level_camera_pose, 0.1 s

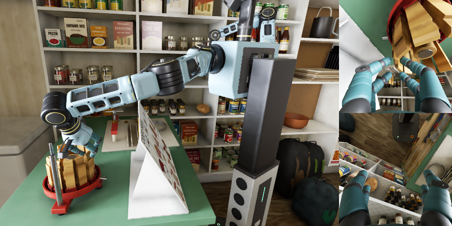R 269 149 1308, 0 100 0, -81 0 -59, 112, tips 19 -66 131, 19 66 131, -19 66 131, -19 -66 131. L -267 345 625, 10 83 55, -99 1 17, 16, tips 19 16 131, 19 -16 131, -19 -15 130, -19 15 131. Base. Camera 507, 1 31 95, 100 -3 0
R567537577500600500419500441112t500500500i500500500m500500500r500500500 L433586406510583555401501517016t500500500i500500500m500500500r500500500 B500500500

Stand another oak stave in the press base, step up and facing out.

L433578406515584553404501526017t500501501i500499500m500498501r500502501
